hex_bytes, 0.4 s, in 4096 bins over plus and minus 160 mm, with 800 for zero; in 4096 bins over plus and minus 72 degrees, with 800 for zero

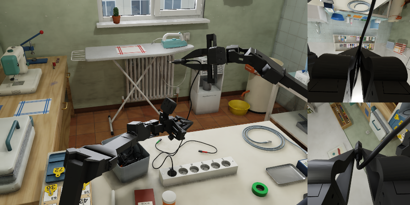R 102 284 791, -92 21 34, 4 90 -43, 13. L 150 552 836, 87 14 47, -47 0 88, 0. Camera 789, 0 48 87, 100 -1 0

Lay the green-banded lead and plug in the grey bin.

86A8487A180780F8AEF5283082A7DE7FE8217E5FFF
